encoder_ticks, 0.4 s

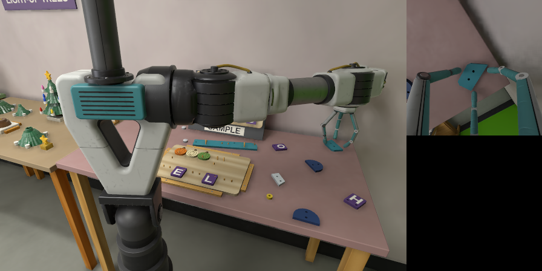R joints 91 73 -96 38 -83 82 -132, 501 -742 27, 0 0 -100, 12 -99 0, 74, tips 0 -43 200, 38 22 199, -38 22 199. Torso joints 292. Base. Camera -444 -214 546, 88 5 -47, 5 -100 -1
3079,2874,953,2478,1104,2985,547,74,0,-43,200,38,22,199,-38,22,199,292,0,0,2048

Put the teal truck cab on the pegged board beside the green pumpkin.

3052,2869,955,2470,1120,2964,542,75,0,-43,200,37,21,199,-38,22,199,292,0,0,2048
